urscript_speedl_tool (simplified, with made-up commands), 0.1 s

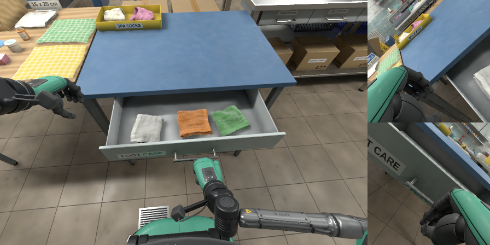R 52 565 184, -5 97 25, -17 -25 95, 0, tips 15 41 124, 21 51 126, 4 49 125, -13 51 122, -28 53 109. L -306 365 307, 1 99 15, -7 15 -99, 37, tips 15 -21 124, 21 -72 125, 4 -73 125, -12 -73 122, -28 -75 109. Base. Head -5 47. Camera 1266, 1 82 57, 100 -1 0

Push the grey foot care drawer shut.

right: speedl(in_tool([0.001, 0.023, 0.006, -0.10, 0.00, 0.00]), a=5)
right: rq_move(255)
right: set_thumb([0.000, 0.000, 0.000])
right: set_index([0.000, 0.000, 0.000])
right: set_middle([0.000, 0.000, 0.000])
right: set_ring([0.000, 0.000, 0.000])
right: set_little([0.000, 0.000, 0.000])
left: speedl(in_tool([0.000, 0.000, 0.000, 0.00, 0.00, 0.00]), a=5)
left: rq_move(157)
left: set_thumb([0.000, 0.000, 0.000])
left: set_index([0.000, 0.000, 0.000])
left: set_middle([0.000, 0.000, 0.000])
left: set_ring([0.000, 0.000, 0.000])
left: set_little([0.000, 0.000, 0.000])
set_base([0.000, 0.000, 0.00])
set_head([0.00, 0.00])
